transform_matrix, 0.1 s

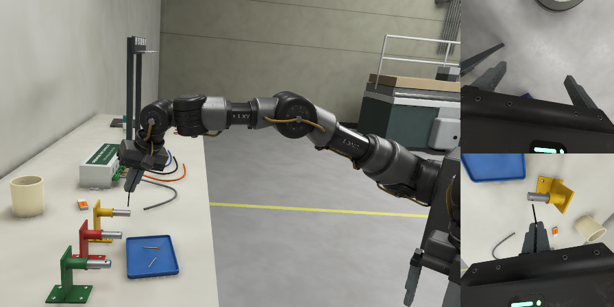R 577 -779 930, 11 -38 -92, 91 -32 24, 2. L 494 -71 917, 0 0 -100, 0 100 0, 110. Camera 1090 -66 1278, -76 -59 -27, -63 77 9
right matrix: 0.389 0.915 0.107 0.577 0.867 -0.325 -0.377 -0.779 -0.310 0.240 -0.920 0.930; gripper: 0.002
left matrix: -1.000 0.000 -0.001 0.494 0.000 1.000 0.001 -0.071 0.001 0.001 -1.000 0.917; gripper: 0.110

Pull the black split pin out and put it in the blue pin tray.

right matrix: 0.511 0.851 0.121 0.574 0.817 -0.437 -0.376 -0.765 -0.267 0.291 -0.919 0.936; gripper: 0.000
left matrix: -1.000 -0.001 -0.001 0.494 -0.001 1.000 0.001 -0.071 0.001 0.001 -1.000 0.917
